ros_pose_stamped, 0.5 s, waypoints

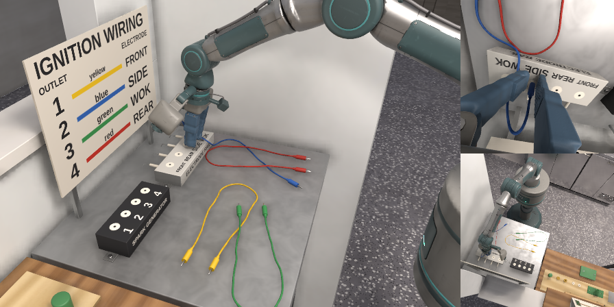R 794 49 914, 15 3 -99, -17 99 1, 16. Camera 221 803 1499, 42 -72 -55, -86 -52 1
pose: {position: {x: 0.7936, y: 0.0489, z: 0.9139}, orientation: {x: -0.084, y: 0.994, z: 0.010, w: 0.076}}
gripper: {position: 0.0164}

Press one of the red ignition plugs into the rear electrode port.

pose: {position: {x: 0.7106, y: 0.0243, z: 1.0167}, orientation: {x: -0.149, y: 0.985, z: 0.033, w: -0.080}}
